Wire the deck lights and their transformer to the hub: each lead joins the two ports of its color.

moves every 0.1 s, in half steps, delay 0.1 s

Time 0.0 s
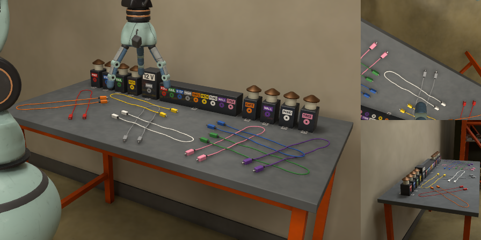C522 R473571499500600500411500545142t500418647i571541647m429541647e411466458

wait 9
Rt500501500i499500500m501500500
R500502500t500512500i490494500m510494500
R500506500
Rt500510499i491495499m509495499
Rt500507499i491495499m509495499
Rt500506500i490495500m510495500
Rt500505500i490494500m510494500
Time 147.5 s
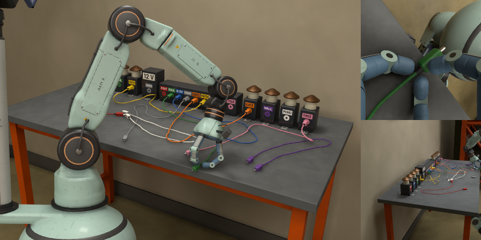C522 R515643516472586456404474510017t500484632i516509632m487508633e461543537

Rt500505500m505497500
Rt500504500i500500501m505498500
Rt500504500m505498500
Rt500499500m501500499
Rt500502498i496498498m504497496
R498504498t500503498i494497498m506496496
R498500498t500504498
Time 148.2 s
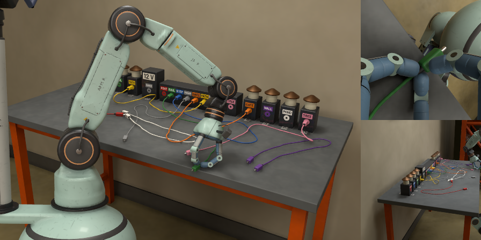C522 R515643516472586457404474510010t500489632i516509631m491505633e461543537

R500492498
R500484498m505497496
R500480500m505496496
R500476502t500504498i498499499m506495496
R500472500t500505497i497498498m507495494
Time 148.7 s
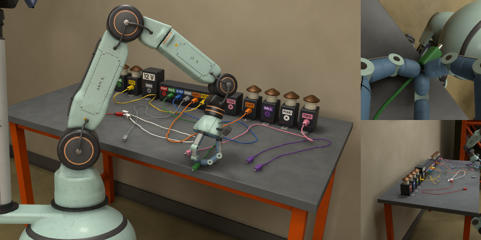C522 R515640515472586457404474510005t500490632i511507630m493505633e459542537

R500468500
R500468500t500504498i499499500m505495496
R500476500i501501502m504495497
R500488500
Ri500500501
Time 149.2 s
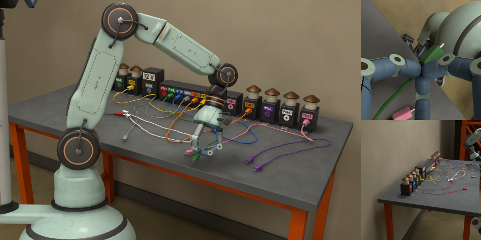C522 R515633516472586457404474510003t500491632i509505630m494506633e456540536

Rt500504497i499499499m505494495
Rt500504498i499499500m505494496
R503492506499500494500t500507496i496498497m509492492
R508476517498502486500t500510493i492496494m513490488
R511462529497504476500t500508494i495497496m511491490
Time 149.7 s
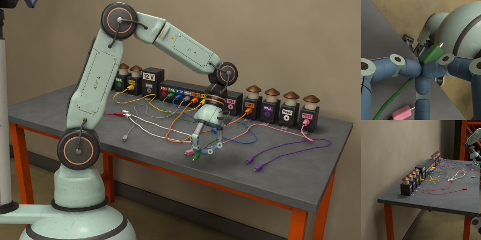C522 R516631516475586457403477511001t500492632i508504629m494507633e454539536

R516452538499508470500t500508495
R515444547500510464500i495498497
R516438555501514458500
R515436559503516457500
R511438563505518457500
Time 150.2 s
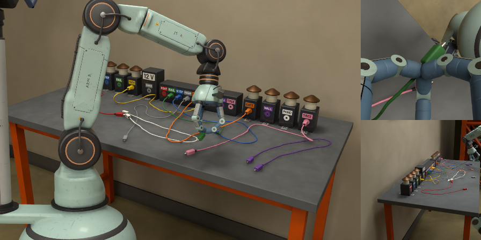C522 R520617529500591458403509520001t500493632i508504629m495507633e439536535

R505444564509520459500
R501448566512520460500
R495454567514520462500
R491460567518522464500
R486464570522522467500
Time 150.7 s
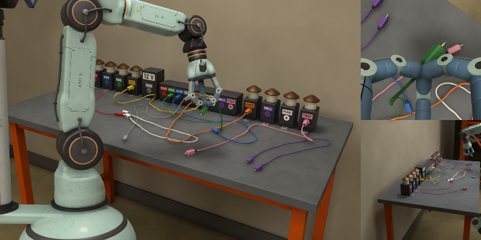C522 R521603546527589464418540540000t500493632i508504629m495507633e428534531

R480470573525522469500
R476476569525522473500t500509494i494497496m512489490
R472482570526522477500t500508495i495498497m511490491
R467488568528522479500
R465494566530522481500i494497496
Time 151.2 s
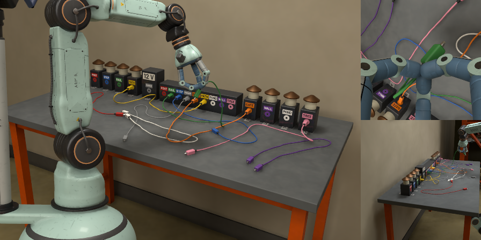C522 R516596566544587477441547566000t500493633i508504630m495507634e422533526

R461498563530522484500t500509493i493497495m512489489
R461500563533524486500t500509494i494497496m511489490
R459504563533524490500i493497495m512489489
R459506561533524492500i494497496m511489490
R456508559534524494500t500510493i493497495m512489488
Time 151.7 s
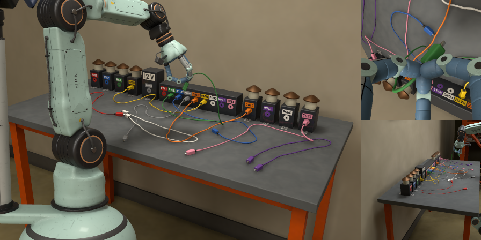C522 R505596583552585491463531588000t500493633i508504630m495507634e421533521

R456510557534524496500t500509494i494497496m511489490
R456512555534524498500t500510492i492496494m513488487
R456514553534524500500t500512491i490495492m515487485
R455514551534524502500t500514489i488494490m517486482
R455514551535526504500t500515488i486493488m519485480
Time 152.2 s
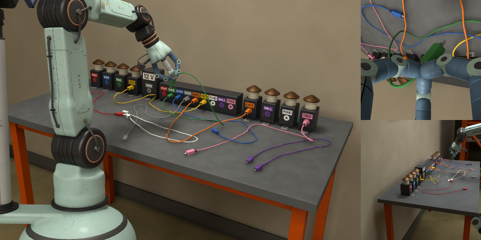C522 R493599599554584506486502599000t500493633i508504630m495507634e423532519

R456516553533526504500t500516486i484492486m521484477
R455518551531526507500t500517486i484491485m522483476
R453518552533526508500t500514489i487493490m518485482
R453518550533526508500i487493489m518485481
R453520550531528511500i488494490m517485482
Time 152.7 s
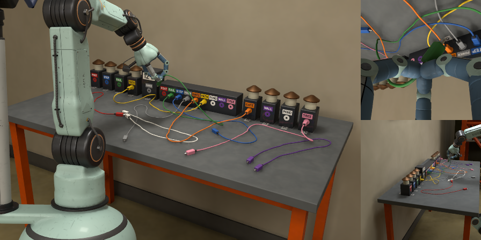C522 R481603613552583518511473595000t500494633i508503630m496507634e426533521

R453520552532528513500t500515488i486493488m519484480
R453520552532526513500t500516486i484492486m521484477
R453522550530528515500t500517486i483491485m521483476
R451524552530528517500
R451522552530528517500
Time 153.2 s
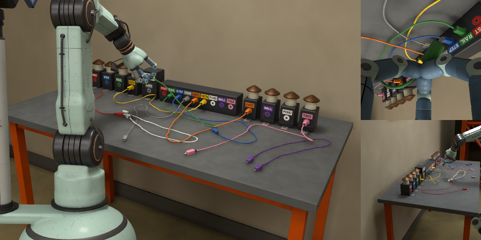C522 R468609627548583528540451578000t500494633i507503630m496507634e428534528

R451522550528528517500
R449524552528528519500
R450526554526528519500
R450526554526528519500
R448526554527528521500
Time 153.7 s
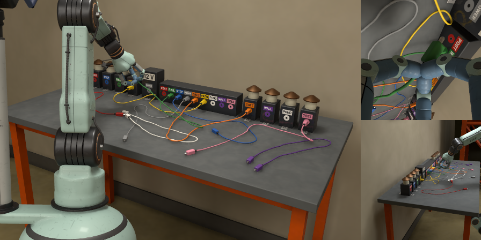C522 R454615641543582536566443550000t500494633i507503630m496507634e428537538

R448526554527528521500
R448528556525528521500
R446530558525528523500t500516487i485492487m520484478
R446532560523526524500t500517486i483491485m522483476
R445532563523526524500
